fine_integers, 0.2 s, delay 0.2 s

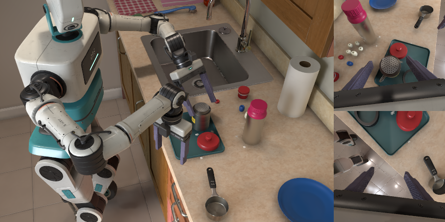R 455 -211 86, 0 0 -100, 87 -50 0, 95. L 544 16 110, 47 -40 -79, -64 -77 0, 104. Base. Camera 557 -1013 1049, -10 72 -69, 99 15 0
45477,-21071,8616,-27174,-15737,24,9486,54388,1558,10952,26092,-9400,9027,10430,0,0,0

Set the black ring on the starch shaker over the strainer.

45487,-20111,8617,-27209,-15677,24,9186,54396,1575,11647,25895,-9557,9022,10530,-7,-4,2
